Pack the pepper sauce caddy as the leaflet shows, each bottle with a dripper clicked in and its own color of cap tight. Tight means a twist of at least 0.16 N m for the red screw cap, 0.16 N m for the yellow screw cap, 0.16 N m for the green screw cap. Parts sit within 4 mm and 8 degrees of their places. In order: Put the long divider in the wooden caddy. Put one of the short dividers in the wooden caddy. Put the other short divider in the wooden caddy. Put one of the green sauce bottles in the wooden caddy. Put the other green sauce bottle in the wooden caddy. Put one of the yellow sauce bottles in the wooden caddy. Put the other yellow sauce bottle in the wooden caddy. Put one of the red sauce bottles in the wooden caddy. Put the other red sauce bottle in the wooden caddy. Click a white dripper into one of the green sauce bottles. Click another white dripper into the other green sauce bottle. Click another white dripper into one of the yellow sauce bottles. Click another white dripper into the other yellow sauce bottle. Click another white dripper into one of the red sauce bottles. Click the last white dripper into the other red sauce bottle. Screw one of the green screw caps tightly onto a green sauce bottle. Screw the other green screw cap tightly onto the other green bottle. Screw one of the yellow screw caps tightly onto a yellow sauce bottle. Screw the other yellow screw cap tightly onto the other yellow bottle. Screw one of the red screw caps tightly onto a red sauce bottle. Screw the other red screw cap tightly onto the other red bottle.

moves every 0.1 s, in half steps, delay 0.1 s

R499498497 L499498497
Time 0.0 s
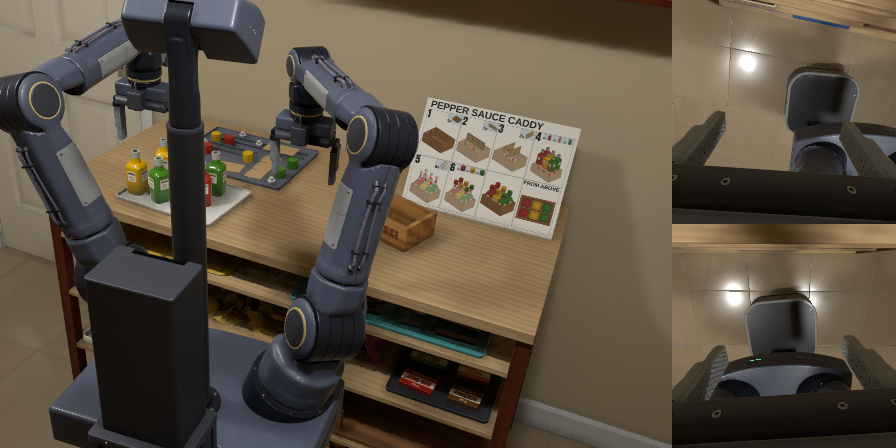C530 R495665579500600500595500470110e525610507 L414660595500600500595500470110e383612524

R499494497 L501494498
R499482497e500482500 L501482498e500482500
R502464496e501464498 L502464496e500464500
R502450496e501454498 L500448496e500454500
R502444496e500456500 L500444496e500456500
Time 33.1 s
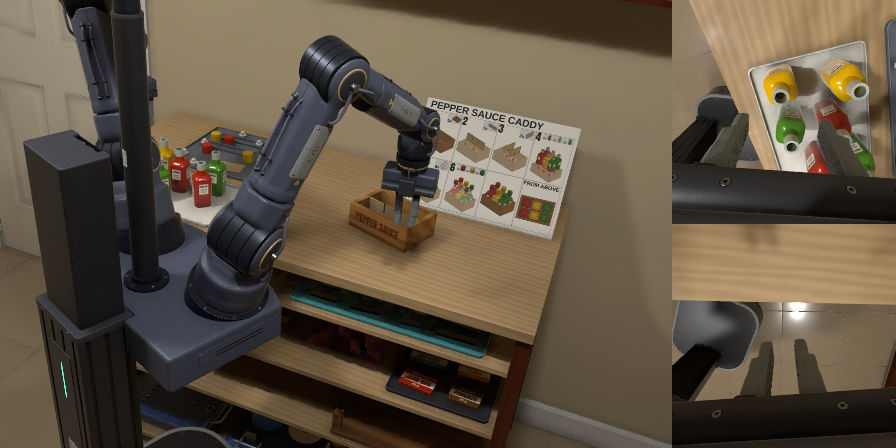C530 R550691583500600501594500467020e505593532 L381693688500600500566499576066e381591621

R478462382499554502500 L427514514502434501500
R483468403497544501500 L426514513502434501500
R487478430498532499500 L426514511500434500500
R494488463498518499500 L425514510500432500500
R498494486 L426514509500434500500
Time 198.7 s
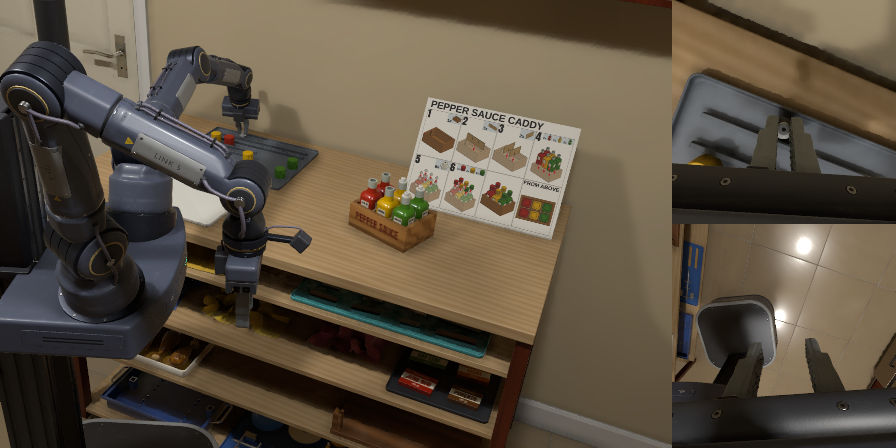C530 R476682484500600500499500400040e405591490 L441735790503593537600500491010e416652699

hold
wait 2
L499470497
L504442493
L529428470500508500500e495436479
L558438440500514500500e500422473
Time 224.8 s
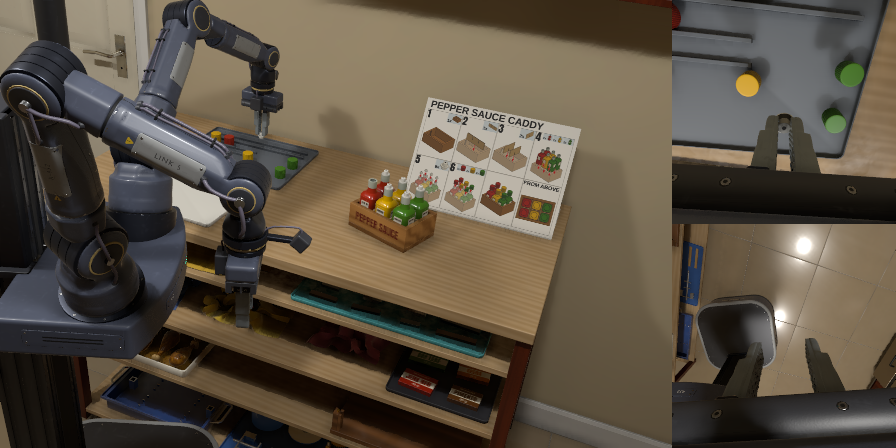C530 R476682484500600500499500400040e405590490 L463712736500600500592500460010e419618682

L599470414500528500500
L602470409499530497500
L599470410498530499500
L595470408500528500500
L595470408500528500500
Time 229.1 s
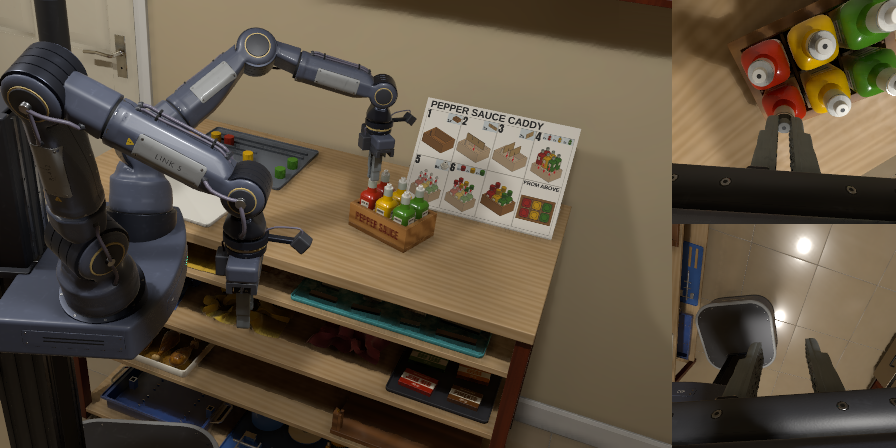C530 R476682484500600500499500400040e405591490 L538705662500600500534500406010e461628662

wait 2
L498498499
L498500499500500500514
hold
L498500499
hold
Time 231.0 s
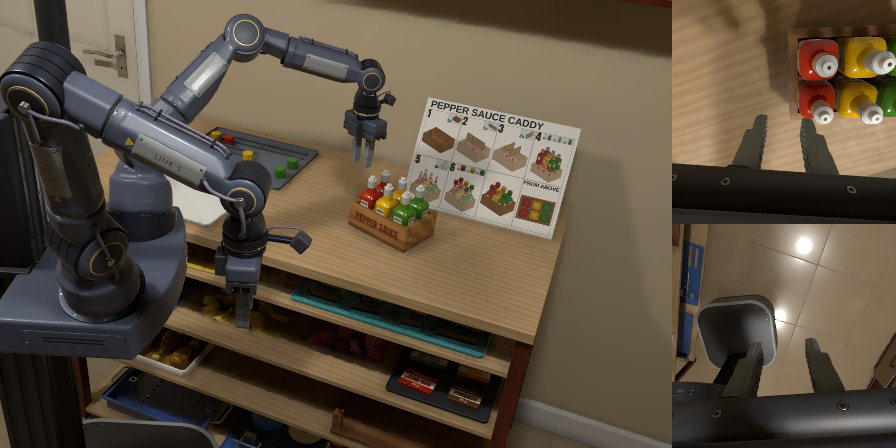C530 R476682484500600500499500400040e405590490 L529699672500600500570500428031e453620664

L446514551500432500500e467488516
L446514551500430500505
L447514549500432500500
L445514550500430500503
L445514550500432500500
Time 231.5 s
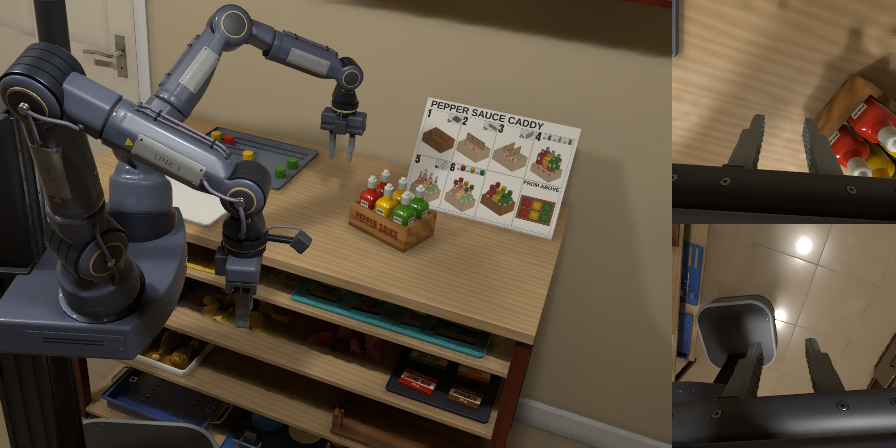C530 R476682484500600500499500400040e404591489 L516703685500600500599500483036e445616667

L445514550500432500500
L446514548500432500500
L446514548500432500504
L444514547500430500500
L445514546500430500503e479496509
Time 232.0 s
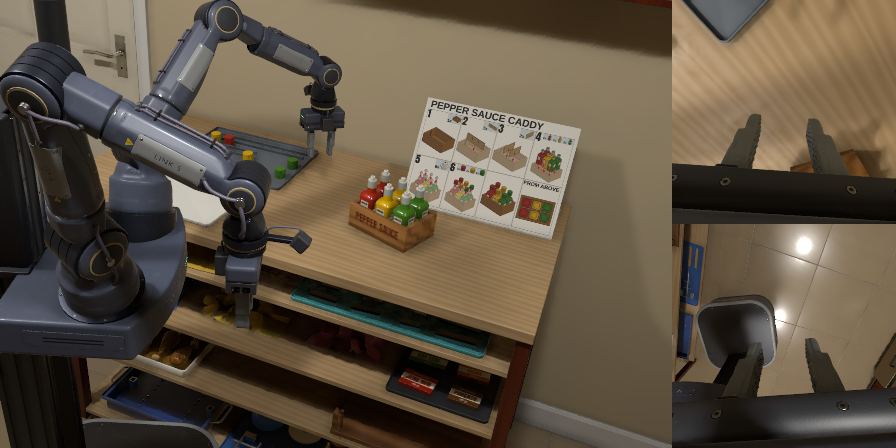C530 R476682484500600500499500400040e405591489 L502708698500600500590500543043e439613668

L443514545500432500500
L442514546500430500500
L443514545501432498500
L444514543500432500500
L441514544500430500500
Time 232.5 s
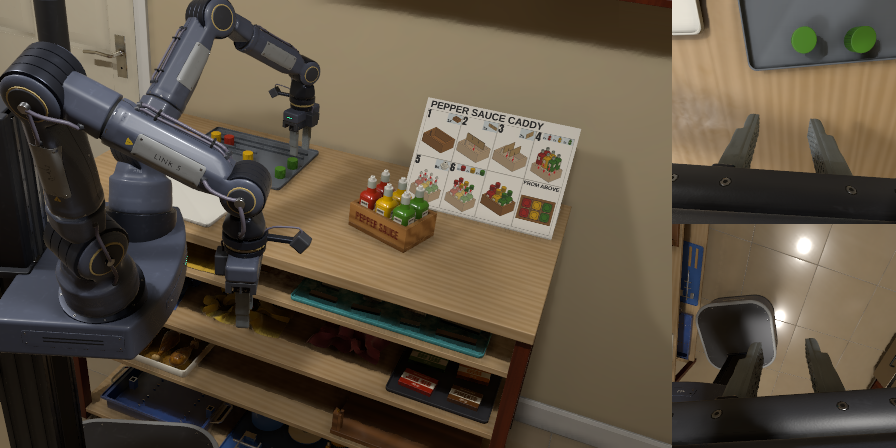C530 R476682484500600500499500400040e405591490 L488712710500600500548500588046e434612670

L443514545500430500500
L446518539502434501500
L452524536502440501500
L468538522500464500500
L486548510
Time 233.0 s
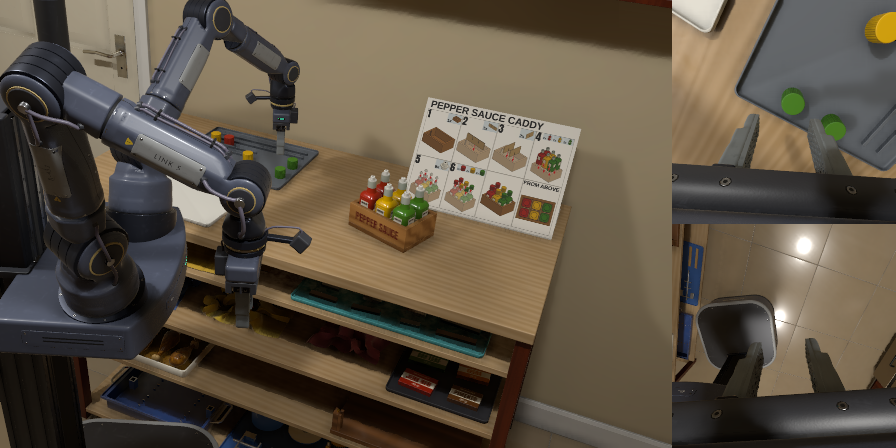C530 R476682484500600500499500400040e405591490 L474717721500600500490500600046e433613672

L495534502500498500500e503516515
hold
hold
hold
hold
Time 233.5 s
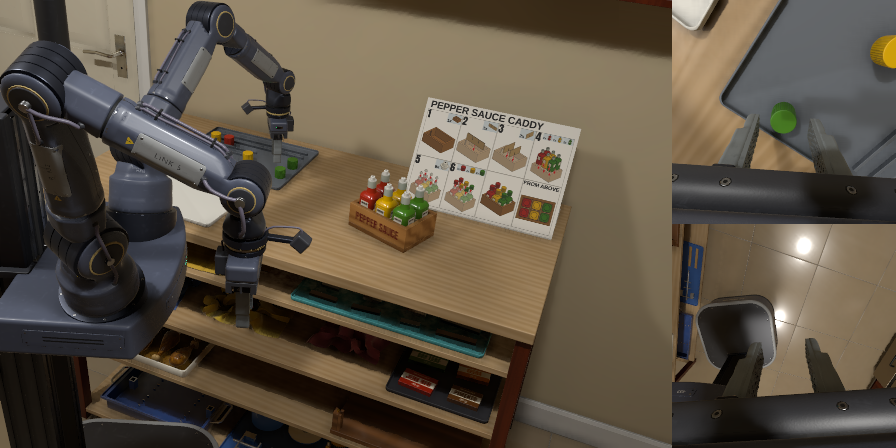C530 R476682484500600500499500400040e405590490 L473724723500600500484500599046e434616675

hold
hold
L499498497
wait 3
L508512502
L516528504
L516540504
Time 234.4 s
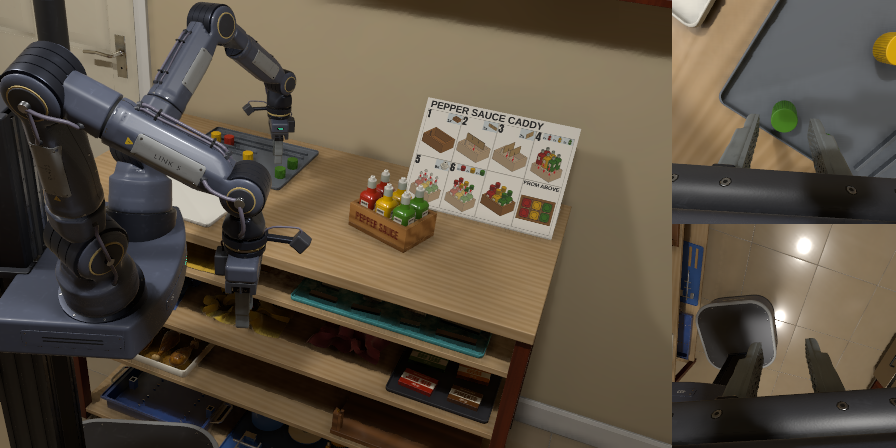C530 R475682484500600500499500400040e405590490 L474725723500600500484500599046e434617675

L508542502
L502540501
L498534499
L498520499
hold
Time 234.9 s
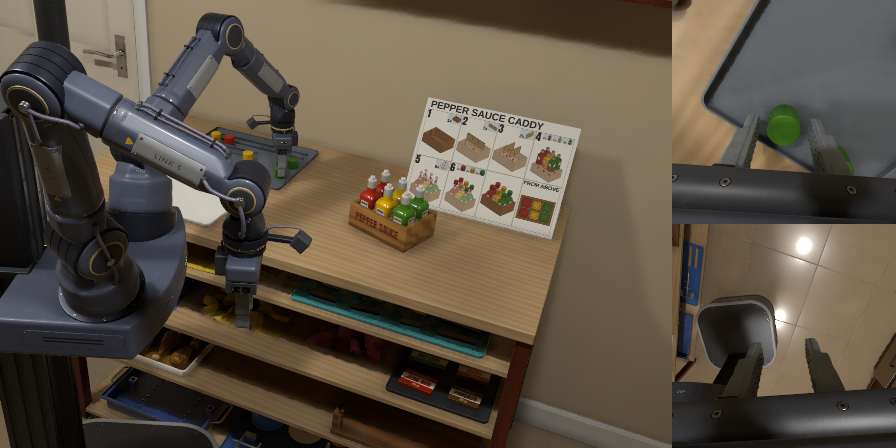C530 R476682484500600500499500400040e405590490 L476736723500600500484500599046e439624678

hold
L498498499501500498460
L499498497501500498460
L499498497500500500460
L498496499500500500462
hold
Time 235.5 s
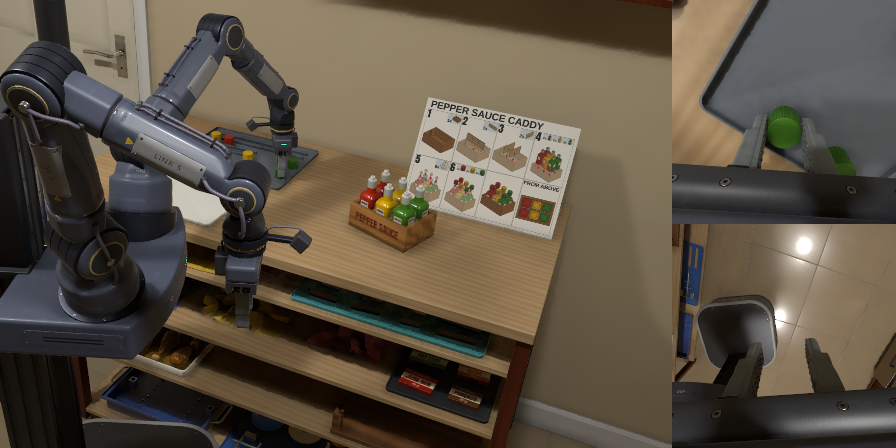C530 R476682484500600500499500400040e405590490 L476736723500600500484500599030e439624679

hold
hold
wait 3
L499472497
L502442496
L515414492500498500500
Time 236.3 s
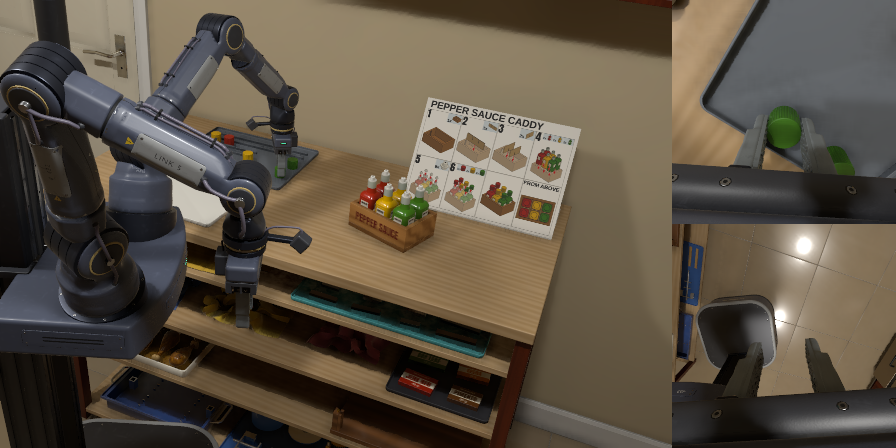C530 R476682484500600500499500400040e405591490 L476734723500600500484500599029e439623678

L534398486500496500500
L559400479500494500500e502472470
L576404472500492500500e514484473
L585412467499490502500e525492474
L583414467500490500500e530496477
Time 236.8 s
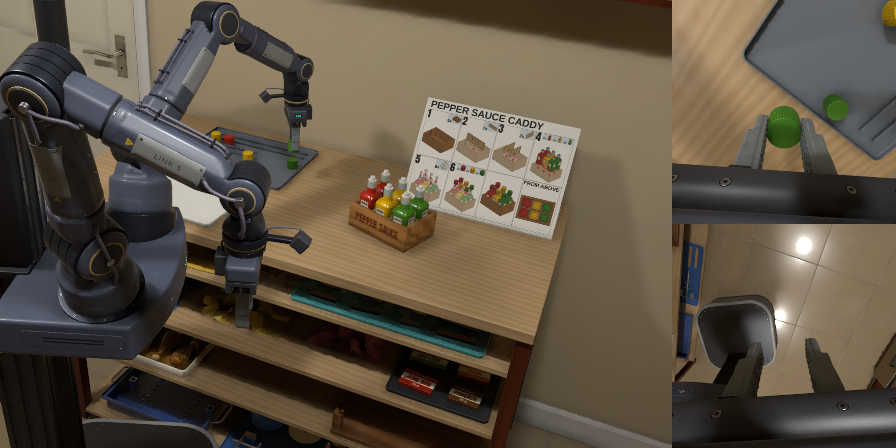C530 R476682484500600500499500400040e405591490 L487711719501600500480500598029e438615671

L584414465500490500500e532502478
L577420466500492500500
L562436472500494500500
L544454480500494500500
L521476491
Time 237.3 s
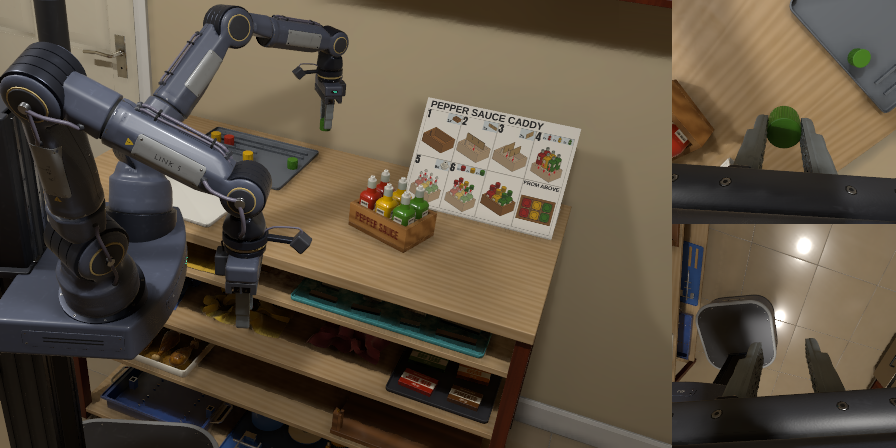C530 R476682484500600500499500400040e405591490 L508690711500600500472500596029e446615665

L506490497
hold
hold
L498498499
hold
B501500496
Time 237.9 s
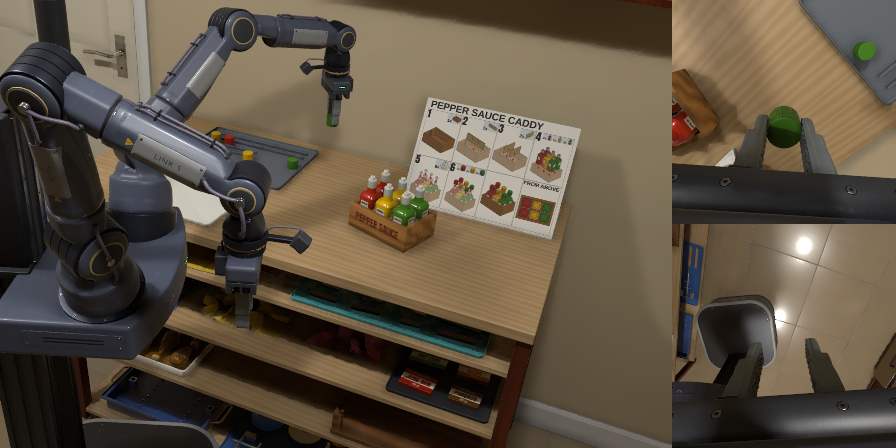C530 R476682484500600500499500400040e405591489 L511687710500600500471500596029e448616665

B503501484
B506502468
B509502451
B512503439
B514503432
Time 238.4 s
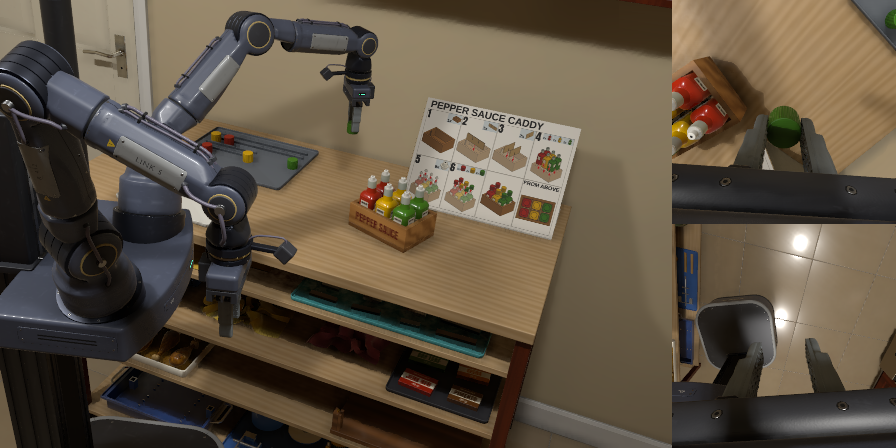C530 R469682476500600500489500401040e401591489 L528688697500600500481500598029e458616660

B515503428
B513503432
B512503437
B509502450
B506501468
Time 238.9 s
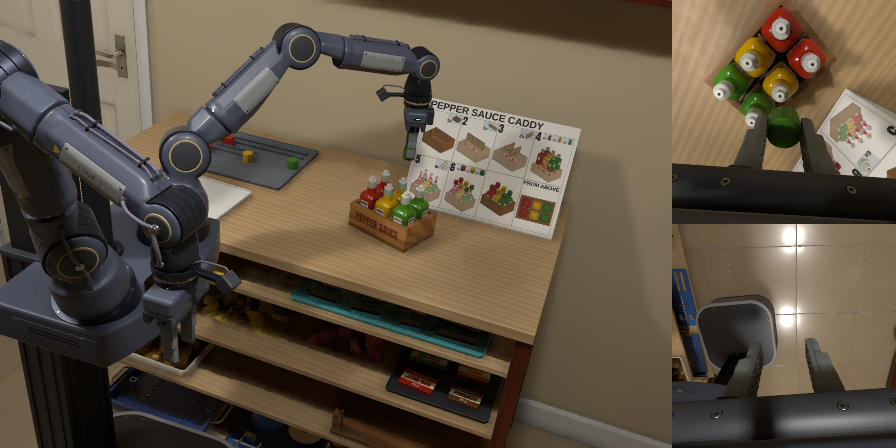C530 R452682461500600500466500406040e388591489 L562687661500600500505500600029e485616642

B503501484
hold
hold
hold
hold
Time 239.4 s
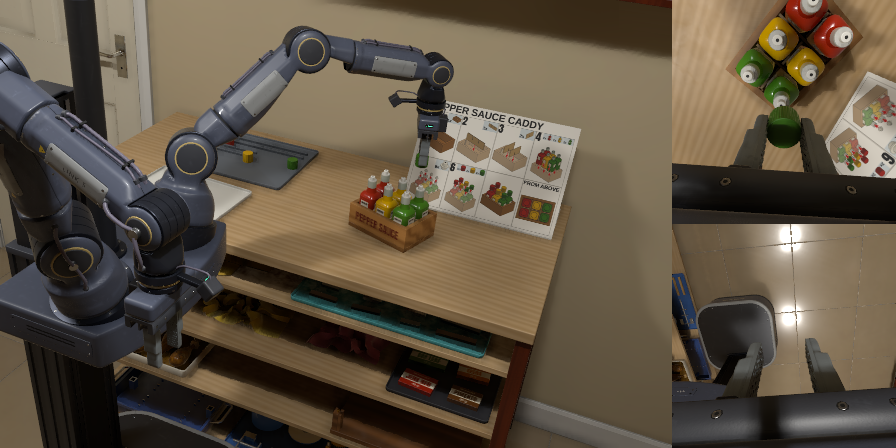C530 R449682459500600500462500408040e385591490 L567687654500600500509500600029e491616636

L500498496
L503498495
L503498495
hold
hold
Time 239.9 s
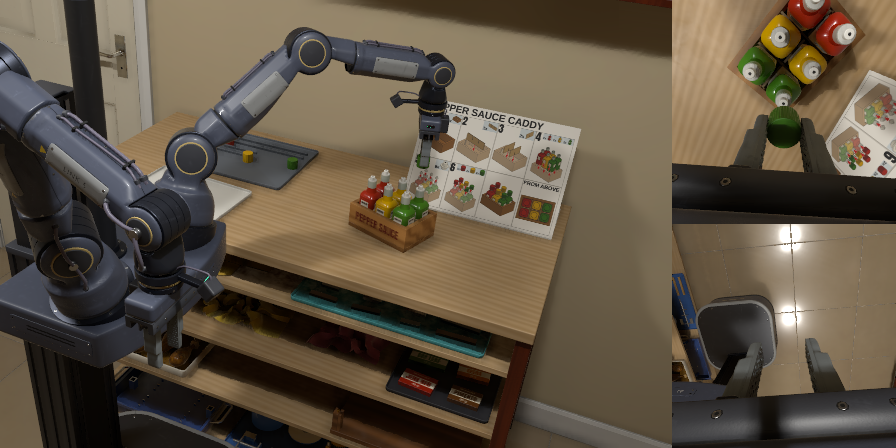C530 R449682458500600500462500408040e385591490 L567687654500600500509500600029e492617636

hold
L498524499
L501550498
L500562500
L498556499
L497542501
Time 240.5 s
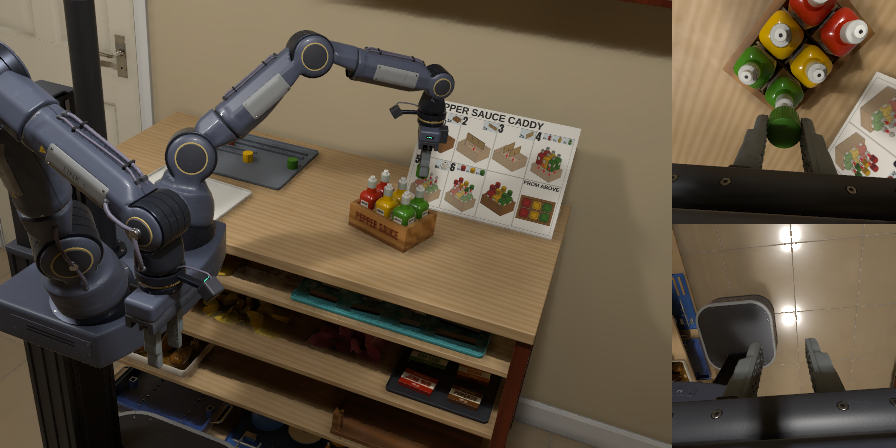C530 R449682458500600500462500408040e385591490 L568696654500600500509500600029e494619636

L498528499
L498522499
L496520498500502500500
L497512501
hold
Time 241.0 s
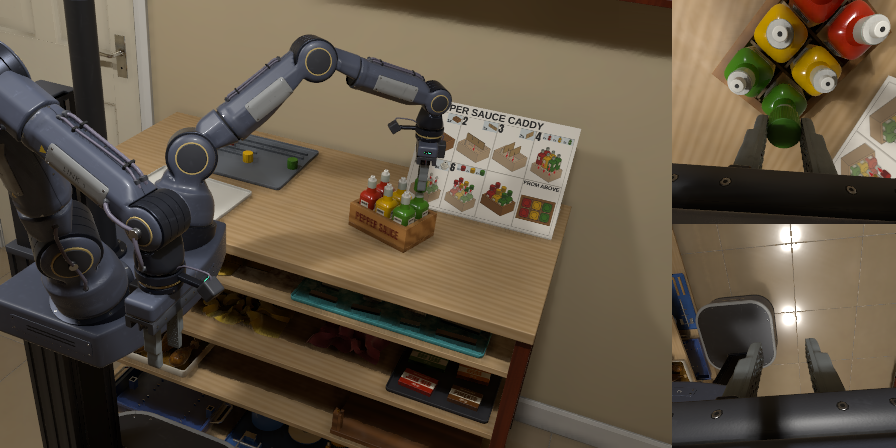C530 R449682459500600500462500408040e385591490 L568704653500600500509500600029e495621636

hold
hold
L498500499500544500500
L498500499500588500500
L496500498500612500500
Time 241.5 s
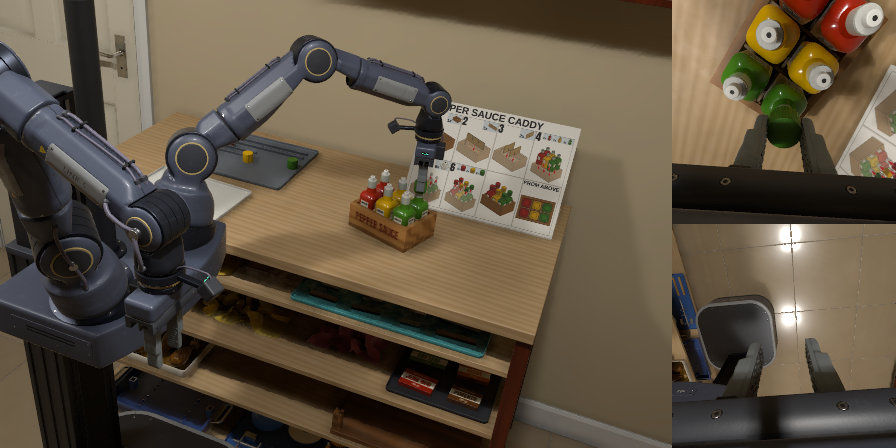C530 R449682458500600500462500408040e385591490 L568705653500600500528500596029e495621637

L496502498500614500500
L496502500500612500500e495508522
L496502500499614502500
L496502500499612502500
L496502500502612501500
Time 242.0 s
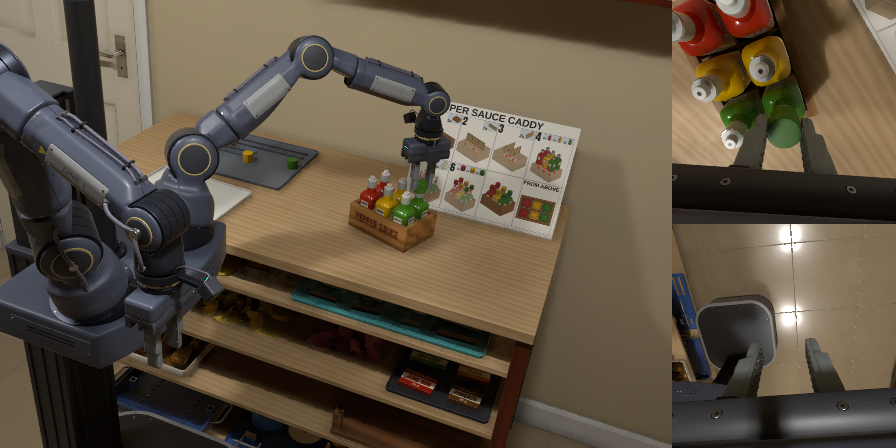C530 R449682458500600500462500408040e385591490 L568705653500600500596500528029e494622642

L496502500500614500500
L497502501500616500500
L497502501501614503500e498514521
L497502501502614501500
L497502501500612500500
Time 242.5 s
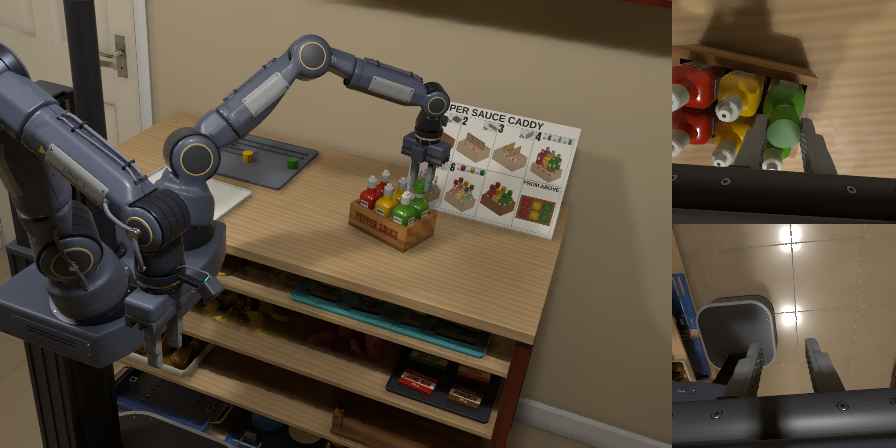C530 R449682458500600500462500408040e385591490 L568705653500600500576500435029e493624646

L497502501500614500500
L497502501502614501500
L497502501500614500500
L497502501500612500500
L497500501500614500500e497514519
